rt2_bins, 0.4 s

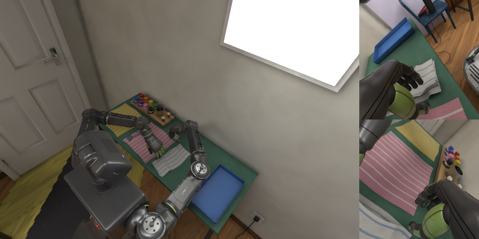R 543 128 64, 0 1 -100, 0 100 1, 37, tips 15 21 124, 21 73 126, 4 73 125, -13 73 121, -28 75 109. L 368 132 65, 1 -1 -100, -1 100 -1, 37, tips 15 -21 124, 21 -73 125, 4 -73 126, -13 -73 121, -28 -75 109. Base. Camera -57 -393 1076, 54 44 -72, 67 -74 5

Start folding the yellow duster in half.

0 128 129 144 128 128 128 156 128 128 128 128 128 128 128 128 128 128 128 128 128 128 128 127 129 143 128 128 128 158 128 128 128 128 128 128 128 128 128 128 128 128 128 128 128 128 128 128
